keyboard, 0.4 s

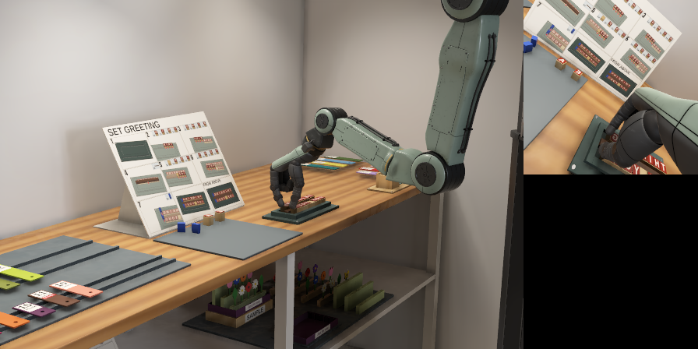R 75 520 2158, 1 100 0, -81 0 59, 7, tips 20 38 149, 21 74 150, 8 52 90, -13 49 80. Base. Camera 1419, 0 20 98, 100 -1 0

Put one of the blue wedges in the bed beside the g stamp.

> a27 r16 s22 z8 thumb -1 -5 0 index -1 4 0
